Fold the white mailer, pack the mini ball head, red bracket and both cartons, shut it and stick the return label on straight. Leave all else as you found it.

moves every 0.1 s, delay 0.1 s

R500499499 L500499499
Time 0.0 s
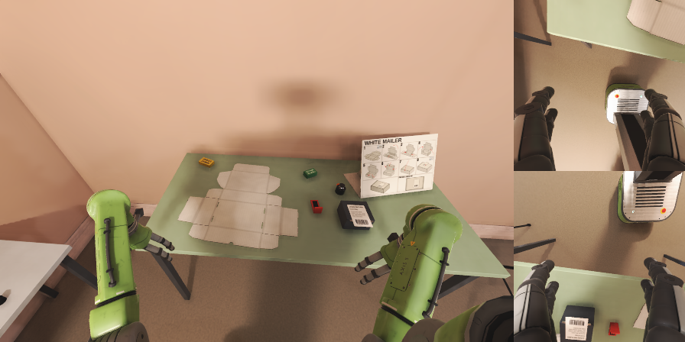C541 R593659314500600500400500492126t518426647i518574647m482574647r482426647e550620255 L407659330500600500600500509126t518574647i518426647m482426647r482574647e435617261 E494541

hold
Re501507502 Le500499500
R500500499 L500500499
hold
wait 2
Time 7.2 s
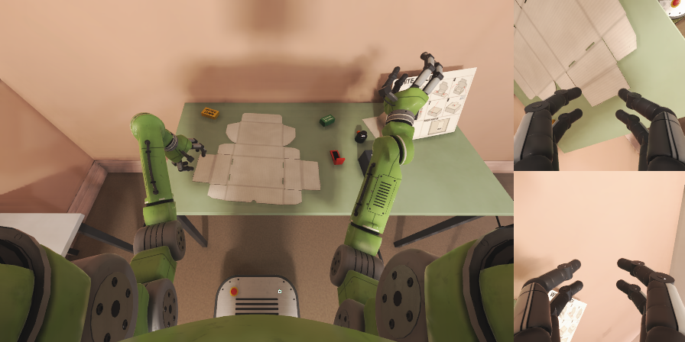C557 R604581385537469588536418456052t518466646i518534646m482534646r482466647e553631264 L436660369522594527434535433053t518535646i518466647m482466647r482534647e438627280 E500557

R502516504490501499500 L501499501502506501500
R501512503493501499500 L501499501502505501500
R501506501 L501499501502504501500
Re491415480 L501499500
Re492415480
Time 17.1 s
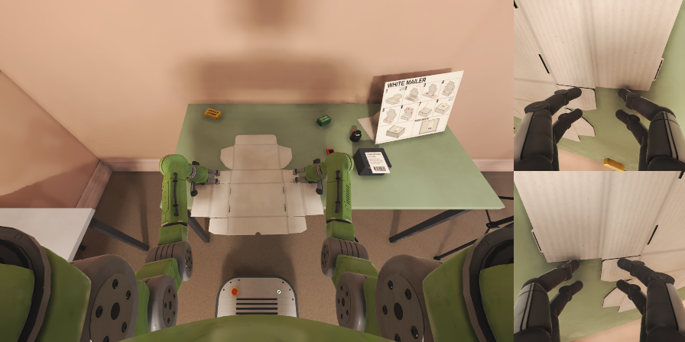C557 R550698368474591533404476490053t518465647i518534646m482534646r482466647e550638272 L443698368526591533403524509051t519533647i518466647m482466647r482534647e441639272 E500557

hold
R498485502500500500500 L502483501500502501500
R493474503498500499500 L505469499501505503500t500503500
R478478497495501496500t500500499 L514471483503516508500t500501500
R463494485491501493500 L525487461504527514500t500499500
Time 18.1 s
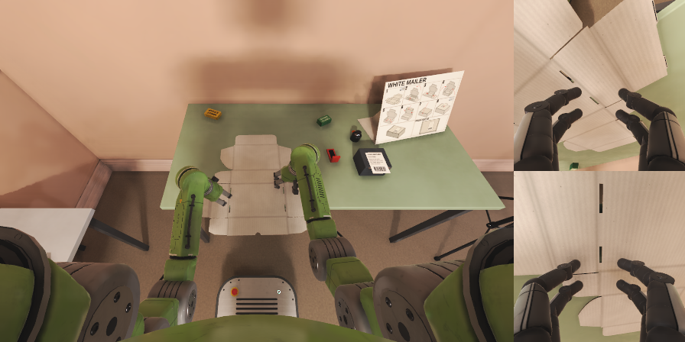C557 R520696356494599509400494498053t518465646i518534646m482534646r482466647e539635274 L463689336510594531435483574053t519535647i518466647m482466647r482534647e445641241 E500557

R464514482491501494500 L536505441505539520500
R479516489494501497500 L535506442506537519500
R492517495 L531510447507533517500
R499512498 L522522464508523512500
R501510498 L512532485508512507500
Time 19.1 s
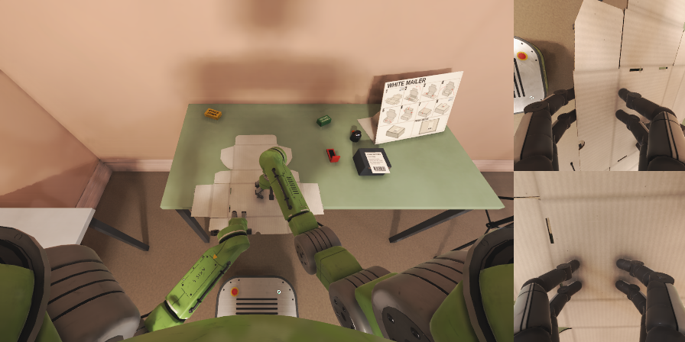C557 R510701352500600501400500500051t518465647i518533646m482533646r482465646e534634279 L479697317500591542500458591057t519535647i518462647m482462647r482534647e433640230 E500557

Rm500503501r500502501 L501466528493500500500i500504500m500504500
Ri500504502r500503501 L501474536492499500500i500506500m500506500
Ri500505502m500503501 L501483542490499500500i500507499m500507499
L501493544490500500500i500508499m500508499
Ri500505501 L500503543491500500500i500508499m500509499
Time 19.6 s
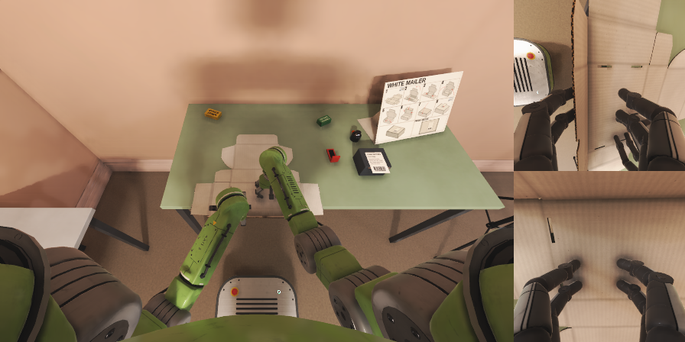C557 R510701352500600501400500500051t518466647i518533647m482534647r482465647e534634279 L479687334500596528500472596056t519535647i518462647m482462647r482534647e447641249 E500557

L500511537492499500500i500508499m500509499
Rt500500499i500505501 L500513528494499499500i500508499
Rm500502500r500502500 L500501504499500499500m500509499
L501488480504500500500
Rt500499500 L501486466506500501500
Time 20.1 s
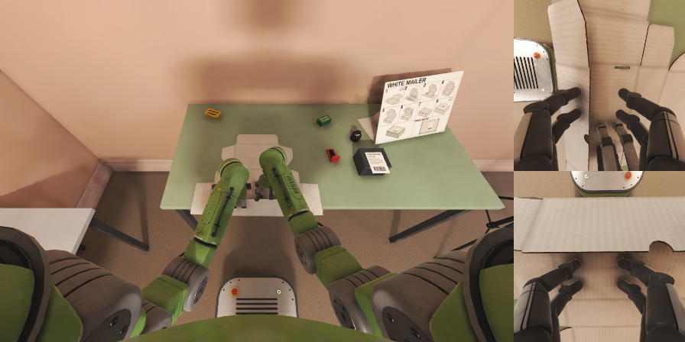C557 R510701352500600501400500500052t518466646i518534646m482535647r482466647e534634278 L479689342500598520499480598051t519535647i518468646m482467646r482534647e450640256 E500557

L501491462504500500500
L501493464i500499501m500502500e487502471
Rm500501500 L500490468498499500500i500496501m500501500e490500480
Ri500505502 L496480475492495498500i500495501m500498500e497496494
L491473483488490496500m500496501
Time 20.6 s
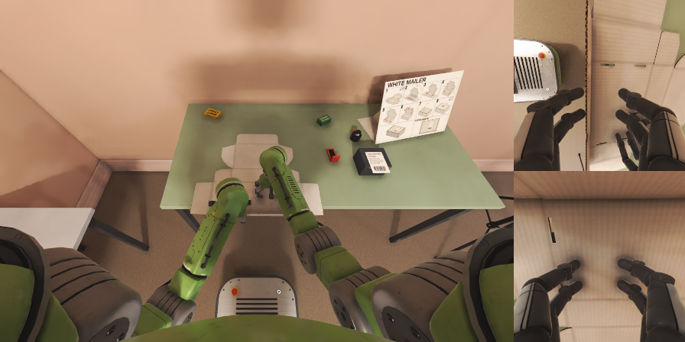C557 R510701352500600501400500500052t518466646i518534646m482535646r482466646e534634279 L478681323500598521497479598051t519535647i518468647m482471646r482534647e444640244 E500557

L483482496486482492500m500495501
L475495505485475490500
Rm500500501 L471502510485471489500m500498500
L470503511486470489500
Rr500502501 L470504510486470488500
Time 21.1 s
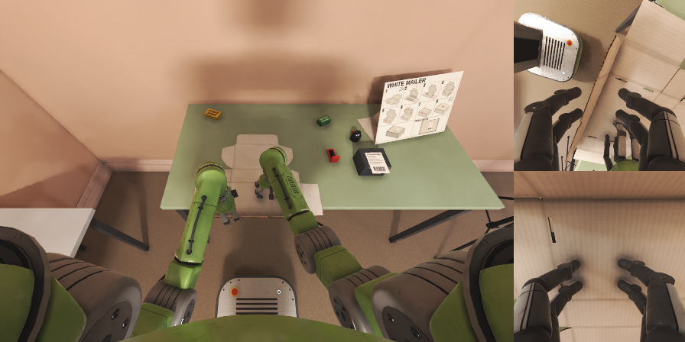C557 R510701352500600501400500500052t518466646i518534646m482535647r482466646e534634279 L468678324512599501459504591053t519535647i518466647m482466647r482534647e446635251 E500557

L470504510486470489500
L470504510486470489500
L470504510487470489500
Ri500506502 L471504509487471489500
L471504507487472489500
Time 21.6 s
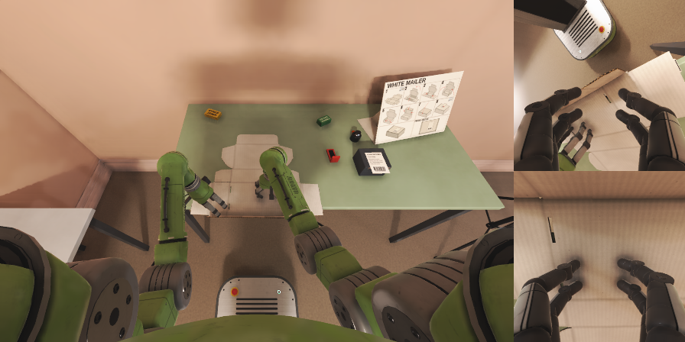C557 R510701352499600501400499500052t518466646i518534647m482535647r482465647e534634278 L453680329537592489423537552053t519535647i518466647m482466647r482534647e443630261 E500557

L475506498488477491500
Rm500499500 L480510486491485492500
L487515468494496494500
L493519454497506496500
Ri500507502 L497523456499510498500
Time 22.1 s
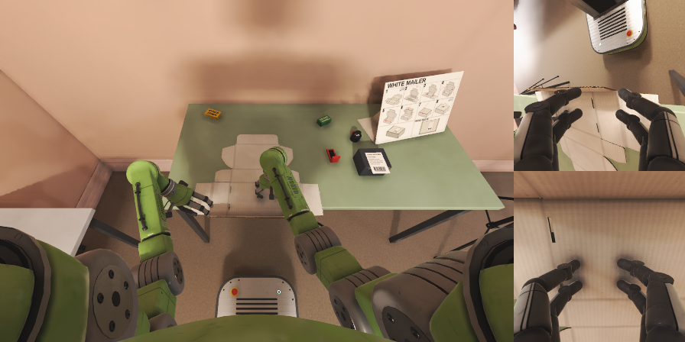C557 R510701352500600501400500500052t518466646i518534647m482535647r482465647e534634278 L443685321553583486420555522053t519535647i518466647m482466647r482534647e441629258 E500557

L498526470499509500500
L498522496500503502500
Rm500500499 L499516519501496503500
L500504532501490503500
Ri500507501 L502494535500486502500
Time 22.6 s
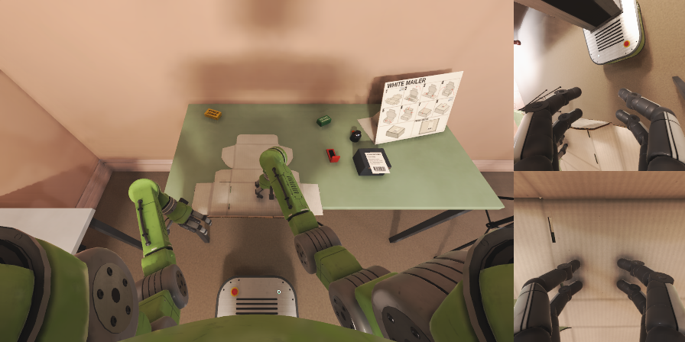C557 R510701352500600501400500500052t518466646i518534647m482534646r482465647e534634279 L442695316552584483420554526053t519535647i518466647m482466647r482534647e441633258 E500557

L507492535500484501500
Ri500508501r500503500 L514496533501483501500
Rm500500501 L523498528501484500500
Rr500503501 L530497523501487499500
Ri500507502 L533496519500492497500m500499500
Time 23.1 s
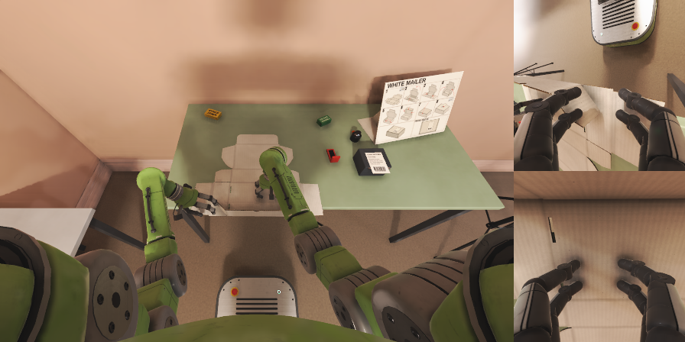C557 R510701352500600501400500500053t518466646i518534646m482534646r482466646e534634278 L451693334554584499416554502053t519535647i518466647m482467647r482534647e441634262 E500557

L534495516500497496500
L531495504m500498500
L527497491501500498500m500499500
L522499479i500497500
Ri500508502 L518501474i500497500
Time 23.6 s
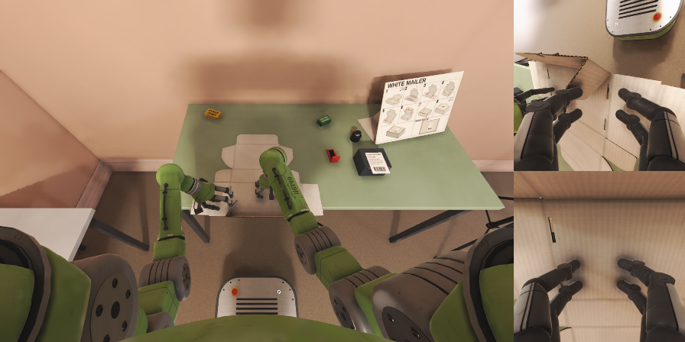C557 R510701352500600501400500500053t518466646i518534646m482534647r482466647e534634278 L465691335557582500418557499051t519535647i518468646m482465647r482534647e444634257 E500557

L514503473i500496500
L509504478
L496498495
Rr500502500 L482492511
Ri500507502 L474492510
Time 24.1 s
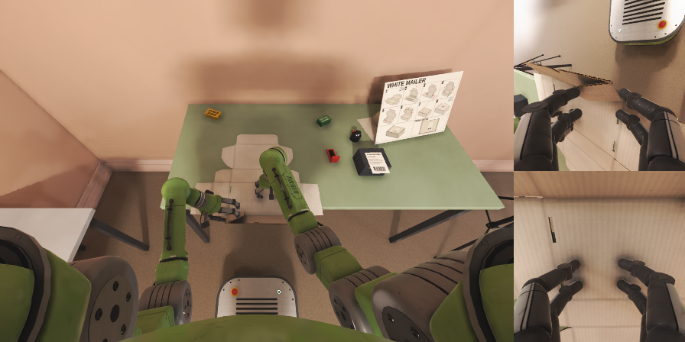C557 R510701352500600501400500500053t518466646i518535646m482535647r482466647e534634279 L466690328557582501418557500057t519535647i518462647m482465647r482534647e445634252 E500557

L471496498i500502500
L471500486i500502500
Rr500502501 L473501481i500502500
L483501486
hold
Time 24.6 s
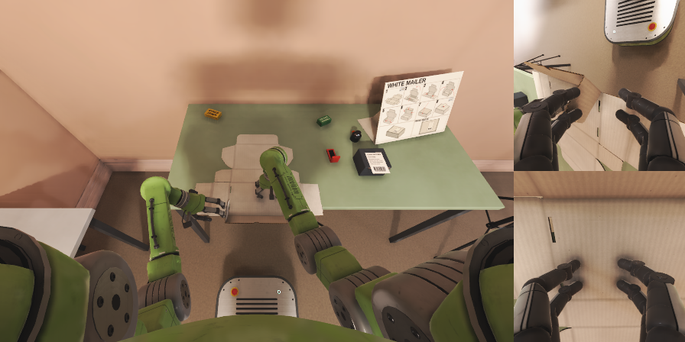C557 R510701352499600501400499500052t518466646i518534646m482534647r482466646e534634279 L453689323558582501418558500054t519535647i518464647m482465647r482534647e445633250 E500557

L499501499i500501500
hold
Ri500508503
hold
hold
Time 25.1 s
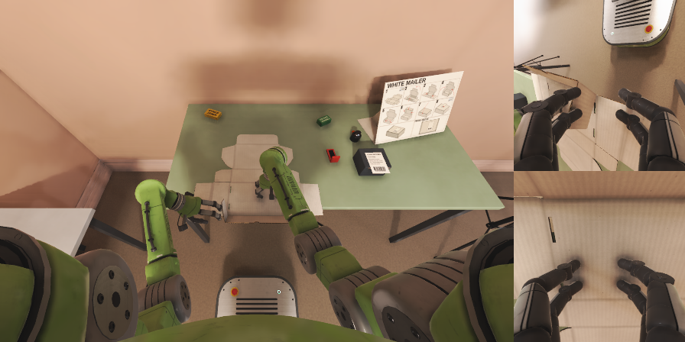C557 R510701352499600501400499500052t518466646i518534647m482534647r482466647e534634279 L452689322557582501418557500054t519535647i518465647m482465647r482534647e445633250 E500557

R501506494i500508502r500502501 L495490503
R501500490499501499500 L486474508
R500496486499502499500r500501500 L483471520502500499500
R499494485 L487481534504501498500
R498494484i500498499r500499499 L493493549506501497500
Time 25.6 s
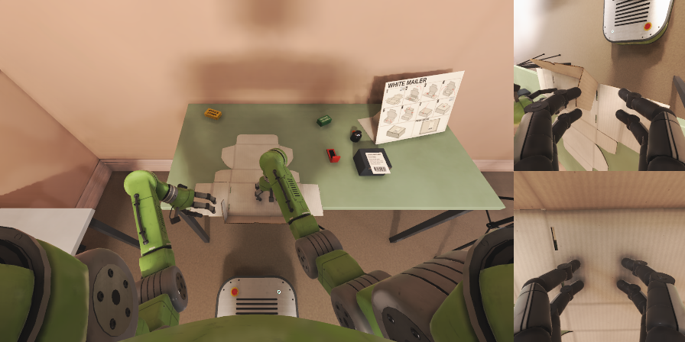C557 R510699347500600500400500502059t518466646i518541649m482534647r482467647e535635274 L447680330559581502419559501053t519535647i518465647m482465647r482534647e441630257 E500557

R497497482i500494498 L497502559507501497500
R497500481500500500500i500494498r500498500 L498507565509501497500
R498501482i500496499r500499500 L499508566509501497500
R498502484 L499511559508501498500
R499504488 L500516548507500499500
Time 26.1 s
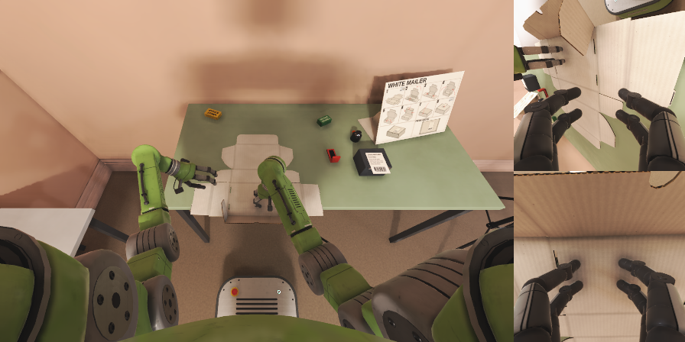C557 R508699337500600500400500502053t518466646i518535647m482534647r482466647e537636265 L446684364565576510424563512053t519535647i518465647m482465647r482534647e432627284 E500557

R500506493 L500522534505499500500
R500508496 L501525525
R500507498502500500500 L501522516
R501506498505500500500 L501516509
R502506497507500500500m500501500 L501509503
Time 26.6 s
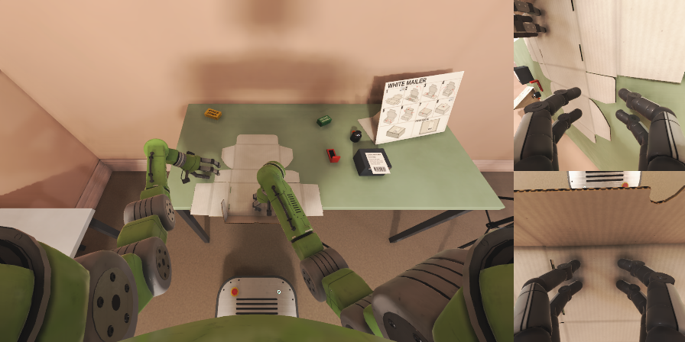C557 R508701337500600504400500502052t518466646i518534646m482534647r482465647e538638263 L447694375565575513424564514053t519535647i518465647m482465647r482534647e429623298 E500557

R502506497509500500500 L502504501
R501506497510500499500 L503502500
R501506497510501499500 L503501500
R502506498507500500500m500501500 L509502500500500500500
R502506499 L519502500499500499500
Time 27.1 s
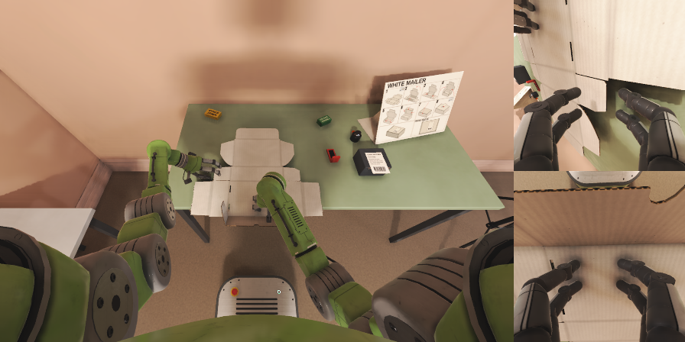C557 R508701337500598519400500502052t518466646i518534646m482534647r482465646e541640255 L448695376565575513424563514053t519535647i518465647m482465647r482534647e430623298 E500557

Rt500500501 L524501499497500499500
R501506500499501499500 L522498499497500500500
R501507500497501499500 L516494499496500502500
R502507501494500500500r500501500 L510490500495500505500
R502508501493500500500i500501501 L508488501495499507500t500499500
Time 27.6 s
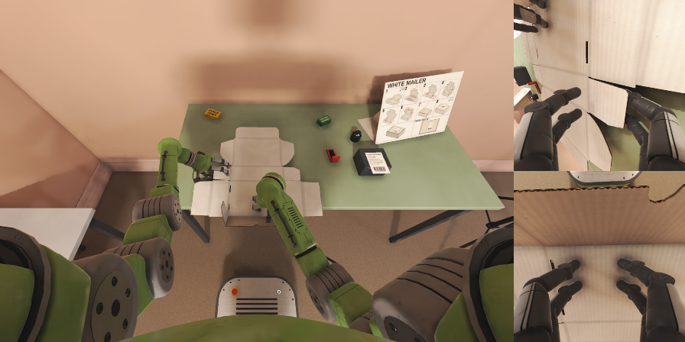C557 R508701337500599515400500502052t518466647i518534646m482534646r482465646e540639257 L457694375562578508422562509054t519535647i518465647m482465647r482534647e435623298 E500557

R501508501493500500500i500501501 L510488501495499509500
R501508501493500500500i500501502 L513490502494499513500
R502509500493500500500r500502501 L517492503494500516500
R502509500493500500500i500502502m500501501 L521494503495500518500
R502509500494500500500 L526495502496499519500t500499500
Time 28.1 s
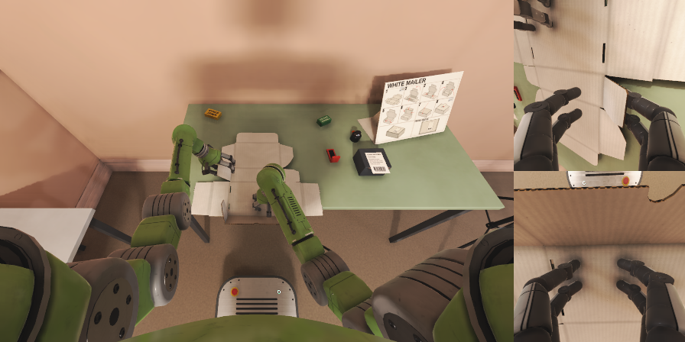C557 R508701337500600502400500502052t518466647i518534647m482534646r482465646e537637264 L465689376538592501408538503054t519535647i518465647m482465647r482535647e443621299 E500557

L531497501497499518500
L535499500499500517500
L536504499500500514500
Rt500499499i500502501 L534510499500500510500t500498499
Rr500502501 L528516500500500508500r500498500
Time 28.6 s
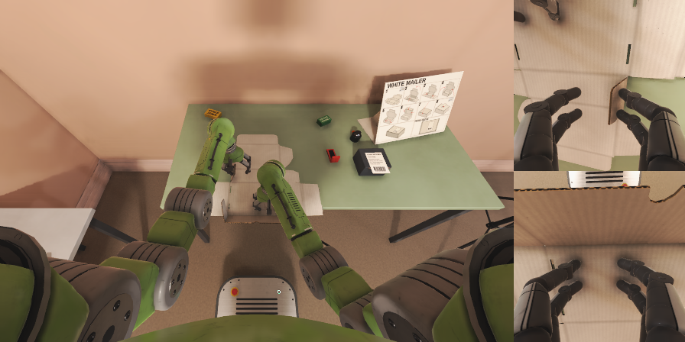C557 R508701338499600501400499502052t519466647i518534647m482534647r482465646e536637266 L481692376514599500401514502053t519534646i518465647m482465647r482535647e456618302 E500557

Ri500503501 L522519500500500506500
R501506498m500501500 L510510500501500504500
R501500498t500501500 L494494500t500501501
R501497504i500502501 L482484499500500501500
R500494513e496499514 L476484497500500501500
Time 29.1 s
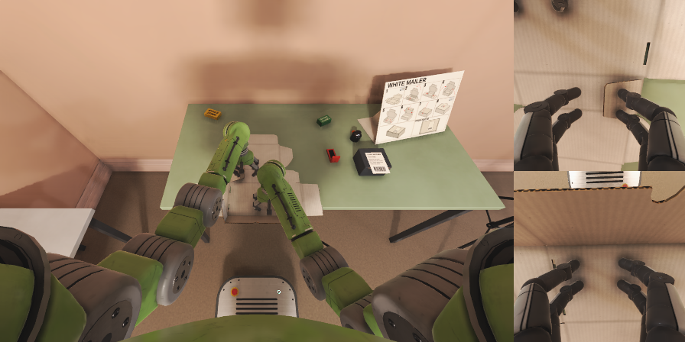C557 R508700338500600500400500502055t519466646i518537648m482535647r482467647e536637265 L481691375508600500400508502053t519534647i518465647m482465647r482534647e459618301 E500557

R499494523i500499500m500499500r500499500e493496523 L473487495500500502500
R500497528i500498499e492493528 L472490494500500503500r500501500
R501502525r500498499e493493525 L472486492500500503500
R501506516r500499499e496497517 L475480487499500503500
R500508508 L477473483
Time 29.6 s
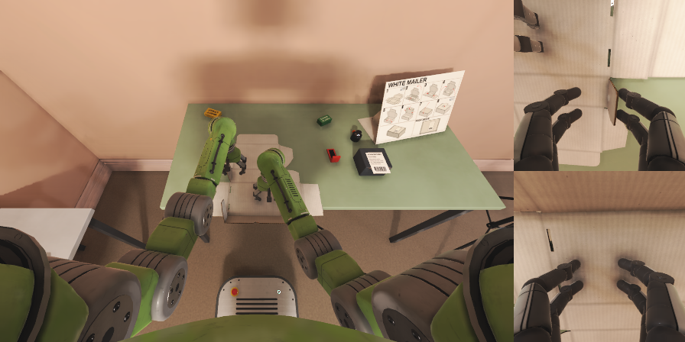C557 R508700349500600499400500502053t519466646i518535647m482535647r482466647e534634276 L468684372504600501400504502053t519534647i518465647m482465647r482534647e454620294 E500557

R500509503 L478470481
R501510500 L484477485
L493490494
Rt500500501
Rm500502501r500500501
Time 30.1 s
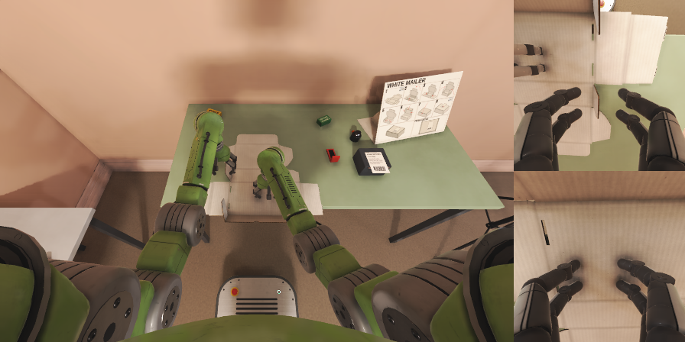C557 R508701352499600501400499502052t519466646i518534646m482534646r482466646e534634279 L461675368503600500400503502053t519534647i518465647m482465647r482534647e451619292 E500557

Ri500501501
R501510498r500499501
Rr500499501
Rt499499500 L501501501
L501501502
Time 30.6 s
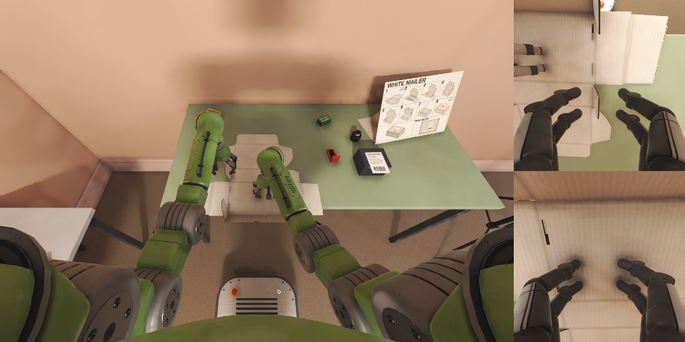C557 R508701352500600501400500502052t519466647i518534646m482534646r482466646e533634279 L461676368503600500400503502053t519534647i518465647m482465647r482534647e451619292 E500557

Ri500501502m500502501
Rr500499502
Rt500499501m500503501r500498502
Ri500502502 L496501497500501498500
L480507481499502489500
Ri500502501 L463513466498503481500
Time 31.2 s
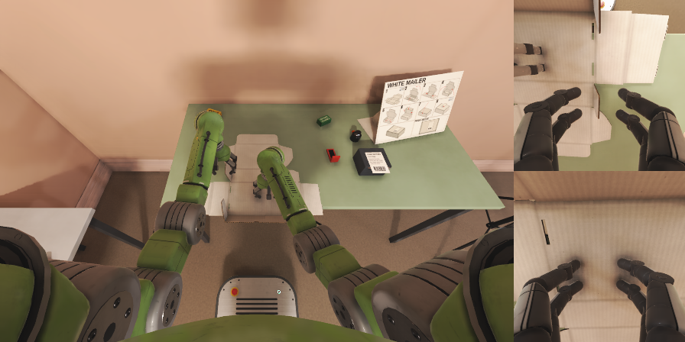C557 R508701352500600501400500502052t518466647i518534647m482534647r482466647e533634279 L460676367506600500400506503053t519534647i518465647m482465647r482534647e448621289 E500557

L454516458498504477500
L453515457498505476500e473512472
Rr500497501 L454516457498505476500e474509479
Rt500499500 L455517458497504476500e474505488
Ri500503501m500503500 L457517459497504477500
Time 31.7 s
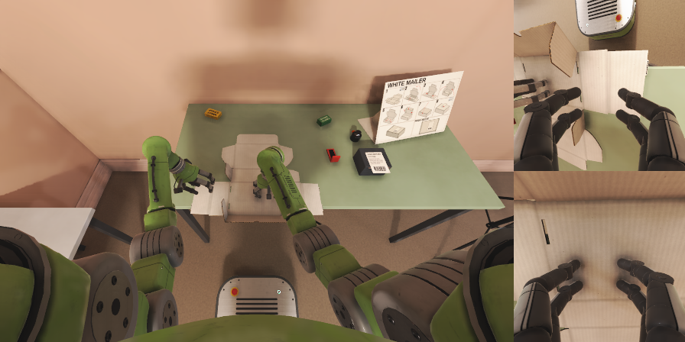C557 R508701352500600501400500502052t518466647i518534647m482534647r482466647e534634280 L438683345546589495412546509053t519534647i518465647m482465647r482534647e434626276 E500557

L460519461498504478500
L471525470498503484500
L484530481498502490500
Rt500499499r500497501 L502531491499502496500
L516527498
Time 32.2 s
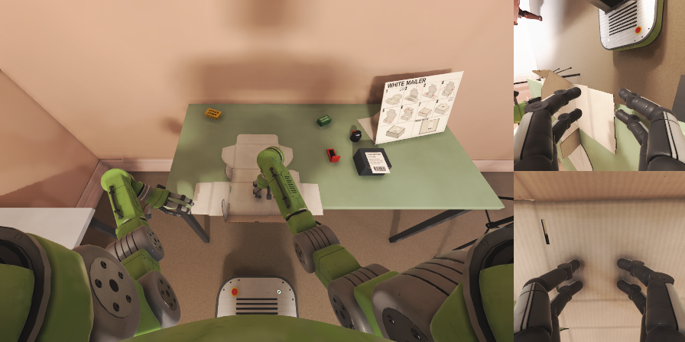C557 R508701352500600501400500502052t518465647i518533646m482535646r482466647e534634279 L423696329570570489431571511053t519534647i518465647m482465647r482534647e424628278 E500557

Ri500504502 L528513501500500501500
Rt500501500 L532495502
Ri500505502 L525476503
L517464504
L514459506
